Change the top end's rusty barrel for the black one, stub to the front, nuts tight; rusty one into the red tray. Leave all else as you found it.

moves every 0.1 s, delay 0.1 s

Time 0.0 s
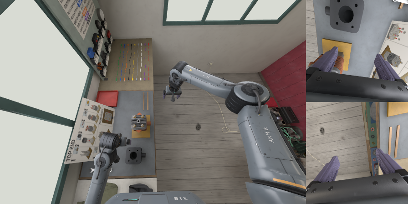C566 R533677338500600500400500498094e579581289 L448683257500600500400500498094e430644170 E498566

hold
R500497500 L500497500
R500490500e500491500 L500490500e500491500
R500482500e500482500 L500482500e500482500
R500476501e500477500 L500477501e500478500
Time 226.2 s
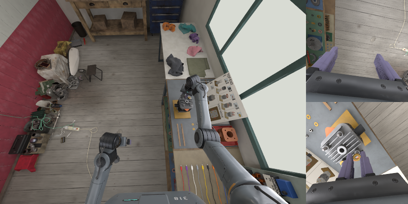C567 R567694345500600500411500546020e569634257 L453683253500600500400500496094e436645165 E498566

hold
hold
hold
R500503500
R500506501
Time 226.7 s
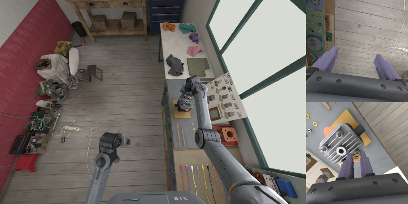C567 R567695345500600500411500545020e570634257 L453683253500600500400500496094e436645165 E498566

R500507500
R500505500
R500503500
hold
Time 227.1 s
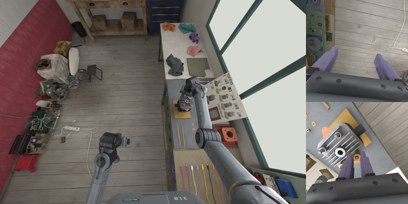C567 R567697345500600500411500545020e570634257 L453683253500600500400500496094e436645165 E498566

hold
hold
R500503500
R500505500
R500506500
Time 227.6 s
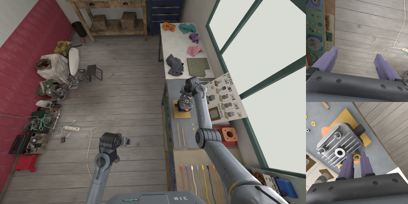C567 R567698346500600500411500545020e570634257 L453683253500600500400500496094e436645165 E498566

R500505500
R500503500
hold
hold
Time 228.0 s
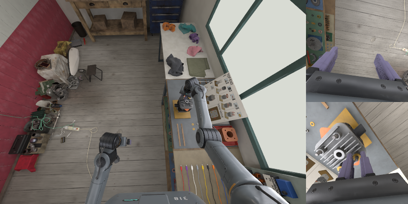C567 R567700346500600500411500545020e571634258 L453683253500600500400500496094e436645165 E498566

R500501500500500500511
hold
hold
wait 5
R500490500
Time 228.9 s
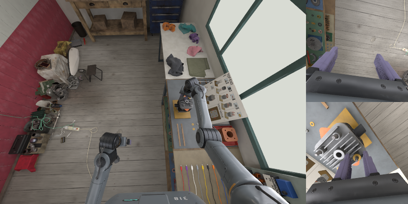C567 R567700346500600500411500545031e571634258 L453683253500600500400500496094e436645165 E498566

R501481498500499500500
R504480490500498500500
R510485479500497500500
R519492465500497500500
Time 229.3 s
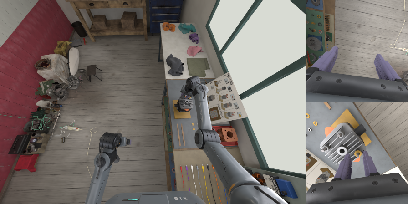C567 R568694344500600500410500544031e569636255 L453683253500600500400500496094e436645165 E498566

R525497454500496500500
R528500447499496500500e485520462
R529501446499496500500e482516465
R528506448499495500500
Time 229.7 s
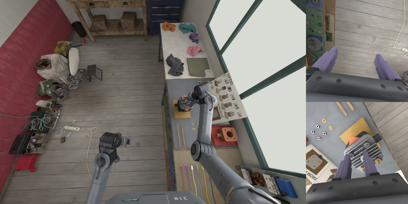C567 R578691326500600501408499539031e565645240 L453683253500600500400500496094e436645165 E498566

R527514449499495500500
R525526454499495500500
R521538460499495499500
R516547470500496499500
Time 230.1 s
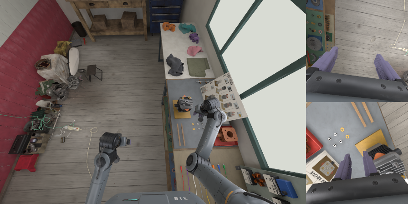C567 R590697304499600500405499532031e560650225 L453683253500600500400500496094e436645165 E498566

R512552477500496500500
R511555481500496500500
R509555483500496500500
R508552484500496501500
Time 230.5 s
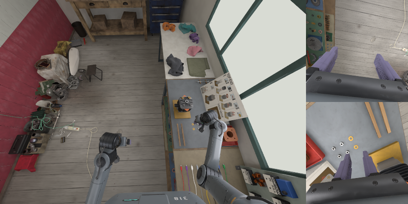C567 R596719293500600500403500526031e575652211 L453683253500600500400500496094e436645165 E498566

R507546487501497501500
R505533492501498500500
R502520496
R499509500
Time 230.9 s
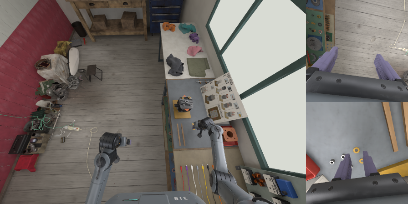C567 R600739287500600500402500521031e587650208 L453683253500600500400500496094e436645165 E498566

hold
hold
hold
R501506501
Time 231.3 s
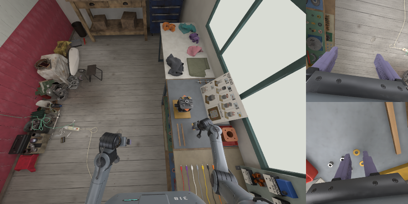C567 R599741287500600500402500521031e587650209 L453683253500600500400500496094e436645165 E498566

R502513501
R502514501
R500513501
R500511500
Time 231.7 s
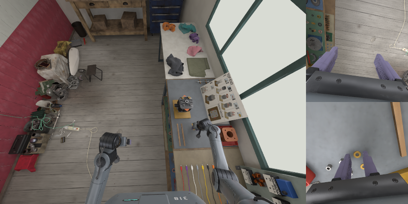C567 R600746287500600500402500521031e589649211 L453683253500600500400500496094e436645165 E498566

R500508500
R500504500
hold
R500501500500500500486
hold
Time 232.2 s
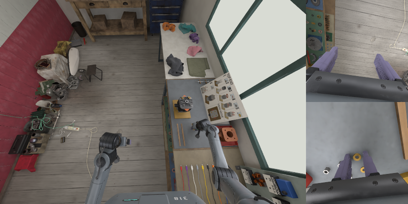C567 R600749287500600500402500521031e589649212 L453683253500600500400500496094e436645165 E498566

hold
hold
hold
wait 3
R499491500500501500500
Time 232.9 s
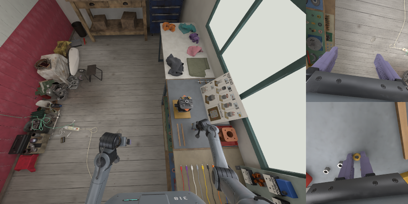C567 R600749288500600500402500521020e589649212 L453683253500600500400500496094e436645165 E498566

R499479501500502500500
R497463507500503500500
R495452512500504500500
R494445516500505500500
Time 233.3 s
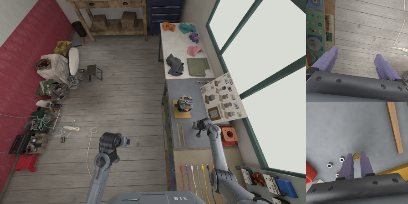C567 R599740289500600500403500524020e587650210 L453683253500600500400500496094e436645165 E498566

R494443516499505500500
R494442516499505500500
R493443517500505500500
R491445521499505500500
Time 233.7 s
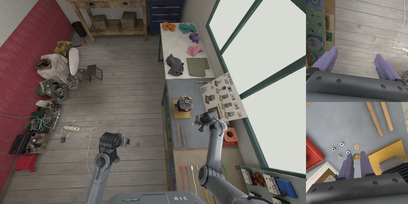C567 R597715295500600500405500531020e572652214 L453683253500600500400500496094e436645165 E498566

R489450528499506500500
R485461539500506500500
R481474547499506500500e504488540
R480487549499505500500e513487539
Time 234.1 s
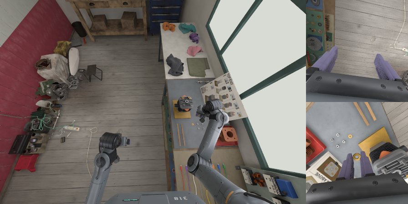C567 R592694308500600501408499539020e562649227 L453683253500600500400500496094e436645165 E498566

R482496547500504500500e517486533
R486502534500503500500e514489524
R491503522501502500500
R495507511501501500500
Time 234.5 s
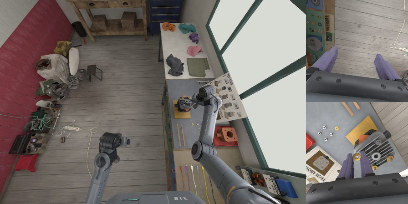C567 R584692326500600499411500545020e568644242 L453683253500600500400500496094e436645165 E498566

R498510503
R500508500
hold
hold
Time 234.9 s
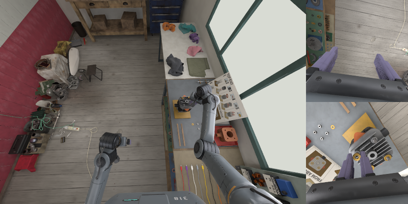C567 R582695329500600500411500546020e570643243 L453683253500600500400500496094e436645165 E498566

hold
R500503499
R500505500
R500506500
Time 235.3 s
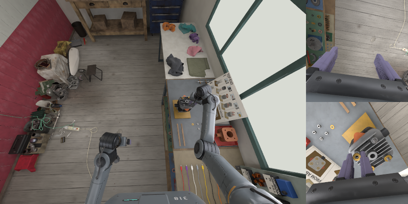C567 R582696329500600500411500546020e570643243 L453683253500600500400500496094e436645165 E498566

R501505501
R501504500
hold
hold
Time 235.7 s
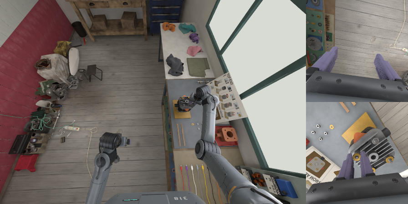C567 R583697329500600500411500546020e571643243 L453683253500600500400500496094e436645165 E498566

R500503500
R500505500
R500506500
R499505500
R499503500
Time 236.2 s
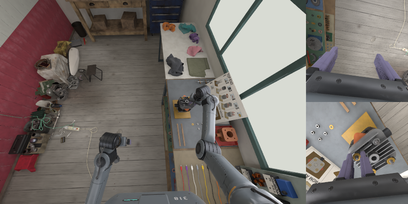C567 R583699329500600500411500546020e572643243 L453683253500600500400500496094e436645165 E498566

hold
hold
R500501500500500500511
hold
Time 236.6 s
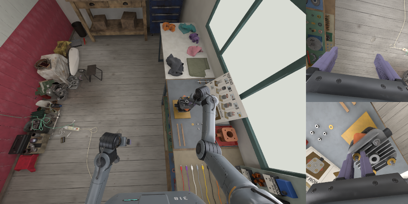C567 R583700329500600500411500546020e573643243 L453683253500600500400500496094e436645165 E498566

hold
hold
hold
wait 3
R500490499500499500500
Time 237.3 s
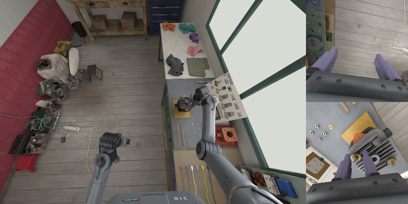C567 R583700329500600500411500546031e573643243 L453683253500600500400500496094e436645165 E498566

R501480497500498500500
R505479490500497500500
R511485478500496500500
R519493463500496500500
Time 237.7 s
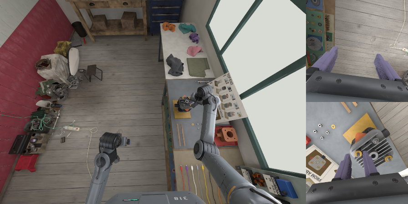C567 R584693327500600500410500543031e569644242 L453683253500600500400500496094e436645165 E498566

R524502454499495500500
R523518455499494500500
R519534463500493500500
R514547473500494500500
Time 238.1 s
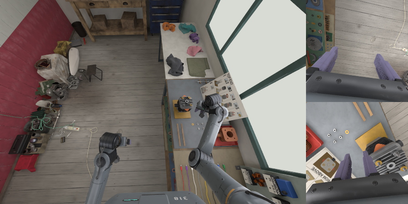C567 R593695310500600500407500536031e563648230 L453683253500600500400500496094e436645165 E498566

R509555483499494500500
R506559490500494500500e545499484
R504559492500495500500
R504556491500495500500
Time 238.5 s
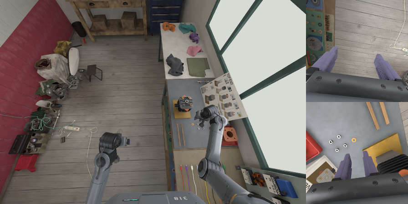C567 R597718302500600500404500527031e577650220 L453683253500600500400500496094e436645165 E498566

R503549493501496500500
R502536496501498500500
R501521499
R500509501
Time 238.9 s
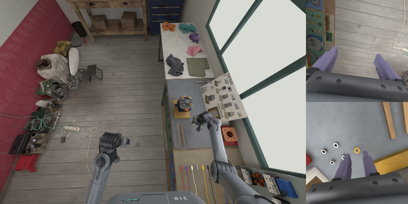C567 R599739298500600499402500522031e589648220 L453683253500600500400500496094e436645165 E498566

hold
hold
hold
R500507501
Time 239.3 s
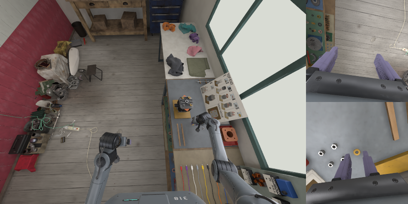C567 R599741298500600500402500522031e589648220 L453683253500600500400500496094e436645165 E498566

R500513501
R500514501
R500513500
R500511500
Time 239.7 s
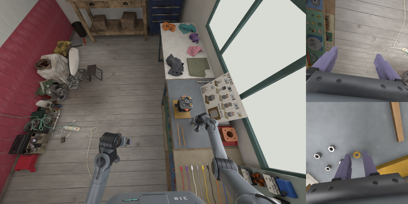C567 R599747298500600500402500522031e590647223 L453683253500600500400500496094e436645165 E498566

R500508500
R500504500
hold
R500501500500499500486
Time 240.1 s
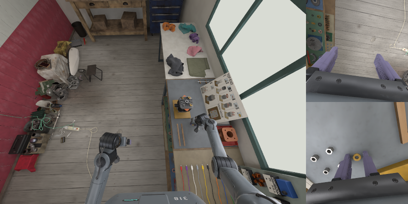C567 R599749298500600500402500522031e590646225 L453683253500600500400500496094e436645165 E498566

hold
R500501500500500500500
hold
hold
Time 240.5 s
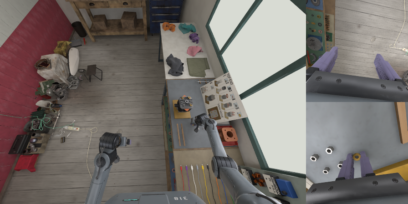C567 R599749299500600500402500521021e590646225 L453683253500600500400500496094e436645165 E498566

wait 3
R499491500500501500500
R498478501500502500500
R496462503500503500500
R494449506500504500500
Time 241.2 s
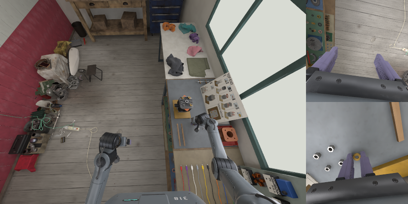C567 R599745299500600500403500523020e590647222 L453683253500600500400500496094e436645165 E498566

R494442507500505500500
R494440507499505500500
R493440507499505500500
R491441510499505500500
